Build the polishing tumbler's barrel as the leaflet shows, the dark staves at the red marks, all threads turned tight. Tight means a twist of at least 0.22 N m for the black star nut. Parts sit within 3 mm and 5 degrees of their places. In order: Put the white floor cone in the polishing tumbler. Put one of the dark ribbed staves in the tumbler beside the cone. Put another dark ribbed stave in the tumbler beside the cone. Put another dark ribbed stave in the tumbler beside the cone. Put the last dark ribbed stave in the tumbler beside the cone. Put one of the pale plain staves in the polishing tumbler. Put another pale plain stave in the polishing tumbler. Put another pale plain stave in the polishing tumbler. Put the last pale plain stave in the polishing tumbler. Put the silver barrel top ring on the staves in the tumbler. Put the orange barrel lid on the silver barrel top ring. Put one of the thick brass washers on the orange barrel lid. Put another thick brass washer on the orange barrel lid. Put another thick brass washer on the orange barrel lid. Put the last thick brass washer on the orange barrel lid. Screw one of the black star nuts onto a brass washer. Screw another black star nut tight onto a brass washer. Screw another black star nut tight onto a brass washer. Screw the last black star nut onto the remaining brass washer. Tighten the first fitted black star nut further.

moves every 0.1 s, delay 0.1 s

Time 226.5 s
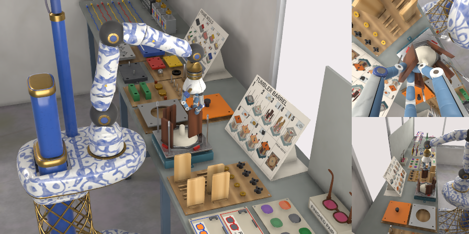C532 R524773709500600499434501575010t500483647i509506645m491506646e449683691

R500526505t500515492i494489494m506488494
R500516501
R500507500
R500502500t500516492i496490495
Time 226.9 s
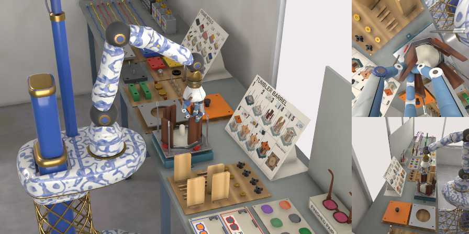C532 R524783711500600500432500574008t500482647i508505644m492505645e454684692

hold
hold
hold
R500503500500501499500i497490496m505489495
R500507501500502498500
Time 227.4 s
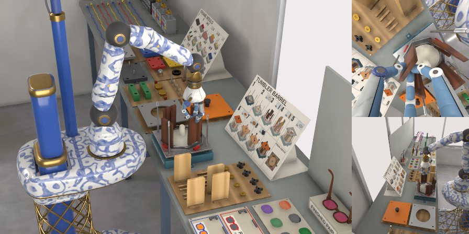C532 R524783711500600500433500574008t500482647i508505644m492505645e454684692

R500509501500501498500
R500509500500501498500
R500509500
R500508500
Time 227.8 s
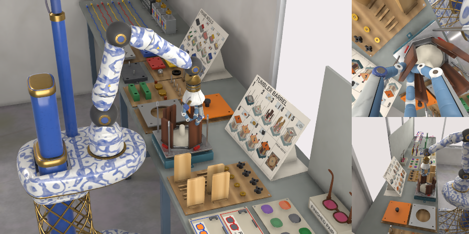C532 R524788711503600500434502575008t500482647i508505644m492505645e454684692

R500505500
Rt500517491i498490496
hold
R500500500
hold
